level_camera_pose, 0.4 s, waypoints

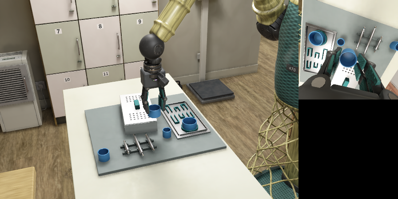R -9 618 1071, 0 100 0, -96 -1 -27, 48. Base. Camera 763, -2 48 88, 100 4 0
R498654518500600500404499473048 B500500500

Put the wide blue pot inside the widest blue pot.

R529660524500600500404500473046
